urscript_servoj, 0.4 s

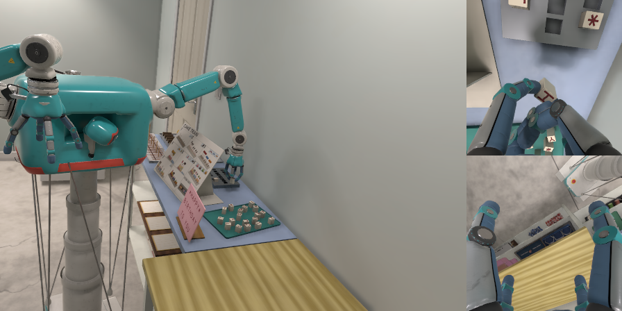R joints 91 52 -50 93 103 -116 -24, 442 -197 442, 0 0 -100, 0 100 0, 126, tips 0 -73 123, 72 0 123, 0 72 123, -72 0 123. L joints -3 119 -78 104 -29 17 74, 71 673 81, -1 1 -100, -65 76 2, 0, tips 0 -24 80, 15 0 124, 0 5 96, -15 0 124. Torso joints 538. Base. Camera 1288 -327 759, -73 59 -34, 58 80 15
servoj([1.5953, 0.9024, -0.8643, 1.6314, 1.8049, -2.0162, -0.4192]) # right
rq_move(0) # right
set_thumb([0.000, -0.073, 0.123]) # right
set_index([0.072, 0.000, 0.123]) # right
set_middle([0.000, 0.072, 0.123]) # right
set_ring([-0.072, 0.000, 0.123]) # right
servoj([-0.0455, 2.0767, -1.3648, 1.8136, -0.5136, 0.2903, 1.2865]) # left
rq_move(255) # left
set_thumb([0.000, -0.024, 0.080]) # left
set_index([0.015, 0.000, 0.124]) # left
set_middle([0.000, 0.005, 0.096]) # left
set_ring([-0.015, 0.000, 0.124]) # left
set_torso([0.538])
set_base([0.000, 0.000, 0.0000])

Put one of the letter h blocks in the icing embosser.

servoj([0.0601, 1.9649, -1.7380, 1.5056, 0.1994, 0.4619, 1.0692]) # left
set_thumb([0.000, -0.024, 0.084]) # left
set_index([0.002, 0.000, 0.118]) # left
set_middle([0.000, 0.012, 0.085]) # left
set_ring([-0.001, 0.000, 0.118]) # left
set_base([0.000, 0.000, 0.0003])
